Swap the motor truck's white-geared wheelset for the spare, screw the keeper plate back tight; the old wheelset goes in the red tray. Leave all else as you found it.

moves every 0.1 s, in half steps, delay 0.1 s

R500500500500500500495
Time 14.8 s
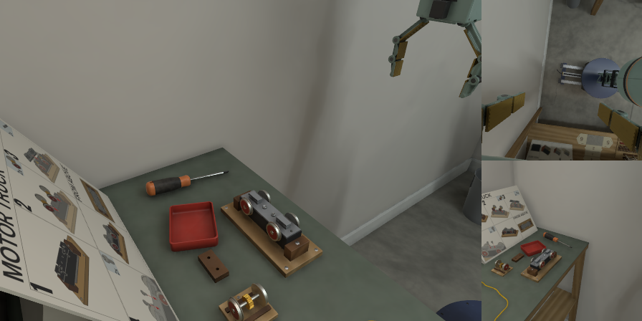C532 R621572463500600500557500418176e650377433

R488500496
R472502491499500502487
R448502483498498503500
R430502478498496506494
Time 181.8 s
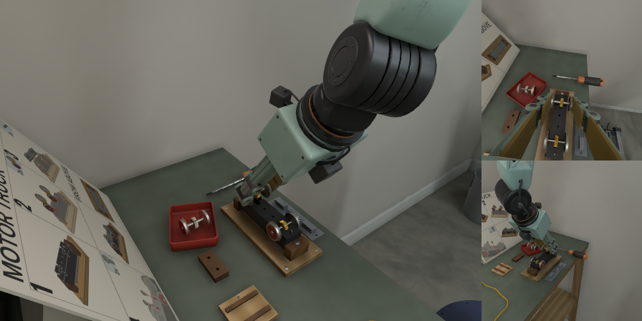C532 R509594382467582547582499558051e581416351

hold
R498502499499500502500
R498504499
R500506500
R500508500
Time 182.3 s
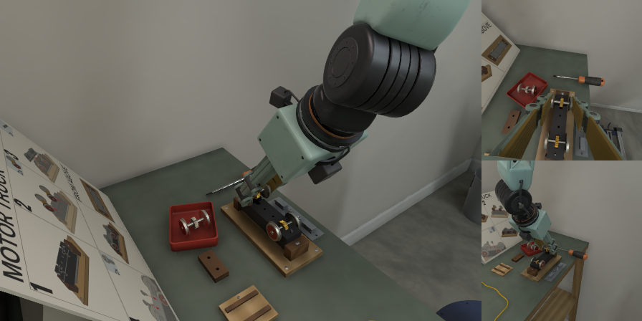C532 R508594382467582547582500557051e580416351

R500510500
R500512500
R501510498
R501510498
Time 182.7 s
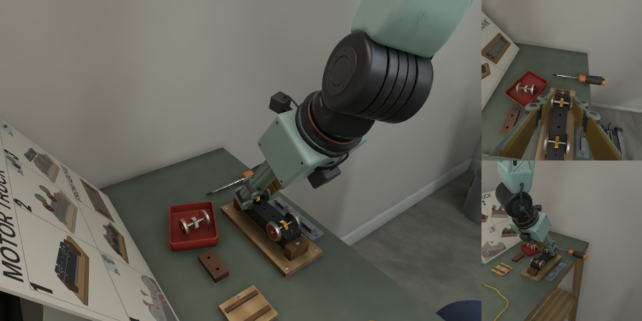C532 R508597382467582547582500557051e579418351

R500510500
R500512500
R500512500
R500510500
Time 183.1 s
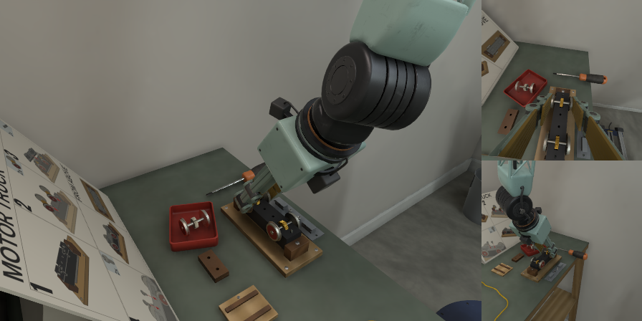C532 R509599382467582547582500558051e578419351

R500508500
hold
R500500500
hold
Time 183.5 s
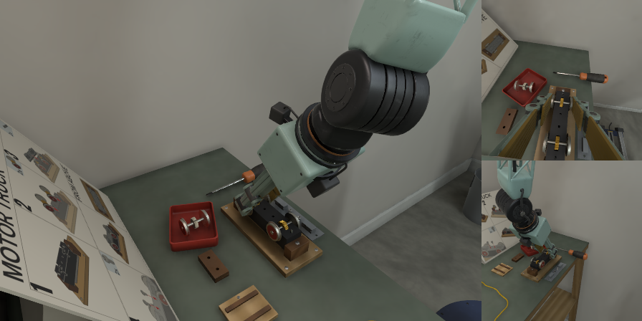C532 R509600382467582547582500558051e577420350

hold
hold
hold
hold
R500500500498500499518
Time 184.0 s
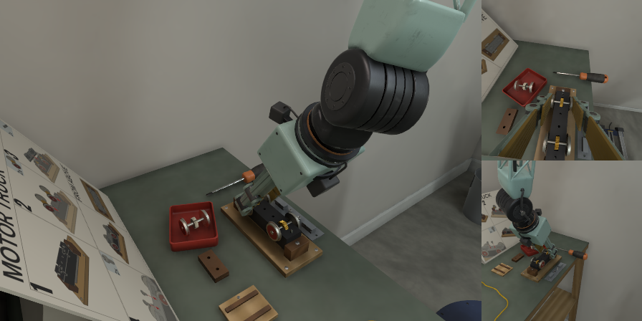C532 R509600382467582547582500558051e577420350

hold
hold
hold
R500490500
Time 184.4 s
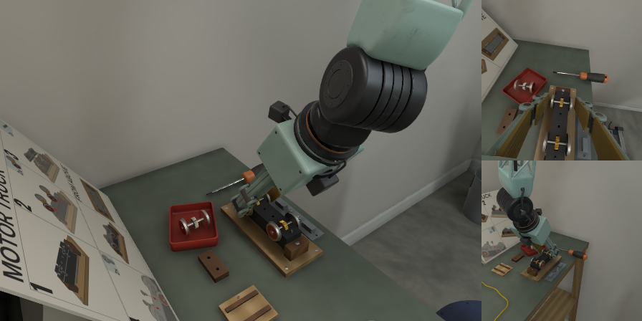C532 R509600382467583546582500557070e577420351

R500472500
R500450500503496499500
R503436499505490496500
R503444499510478490504
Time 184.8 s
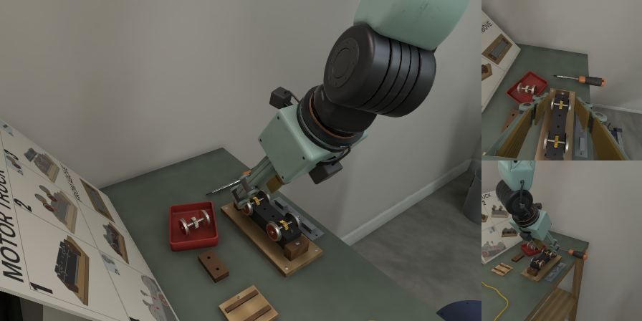C532 R508593382466582546580499559070e580416351

R504472501517462483500
R503496502522450479505
R503502502523446477500
R506500502523446477503
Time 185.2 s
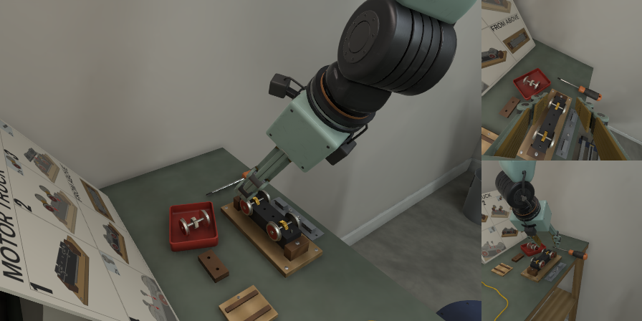C532 R509587382463581546558482579075e585410352

R504500501523448477500
R504500501525448478500
R504500501523448477500
R504500501523448477505
